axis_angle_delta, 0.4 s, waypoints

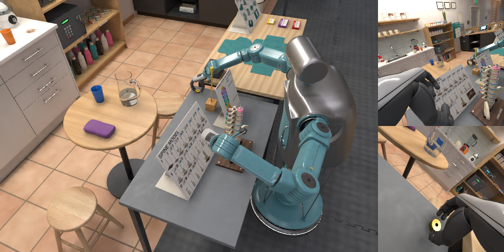R 638 -493 745, 0 0 -100, 96 -28 0, 40, tips 15 19 124, 24 74 125, 6 75 125. L 490 312 1119, -21 -43 -88, -82 57 -8, 25, tips 16 -18 107, 16 -75 108, 6 -43 74. Base. Camera 481 1079 1988, 10 -70 -71, -99 -11 -4

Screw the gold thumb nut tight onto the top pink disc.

right position: 0.0 0.0 -0.9; rotation: -0.49 -0.76 0.43 0.1; gripper: 0.9; thumb: 0.0 0.9 -0.1; index: 0.0 -0.5 0.0; middle: 0.0 -0.6 0.0
left position: 0.0 0.0 0.0; gripper: 2.6; index: 0.0 0.0 0.0; middle: 0.0 0.0 0.0
base: 0.0 0.0 0.0
